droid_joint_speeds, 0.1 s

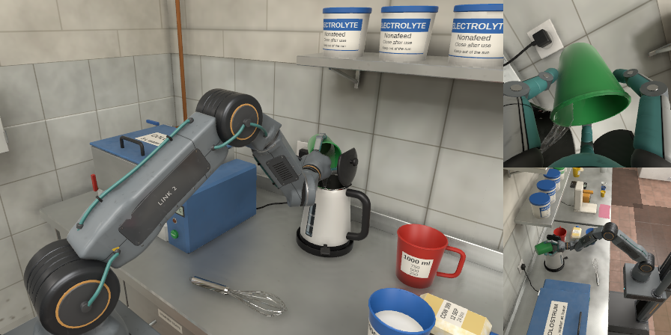R joints 9 50 92 132 70 -127, 841 -15 278, 96 28 6, 19 -80 57, 87, tips 0 -55 146, 44 25 146, -43 24 146. Torso joints 580. Camera -118 -526 659, 71 60 -37, 64 -77 0

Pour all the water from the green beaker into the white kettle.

[0.00, 0.11, -0.01, -0.01, 0.50, -0.10, 0.49, 0.000, 0.000, 0.000, 0.000, 0.000, 0.000, 0.000, 0.000, 0.000, 0.000]
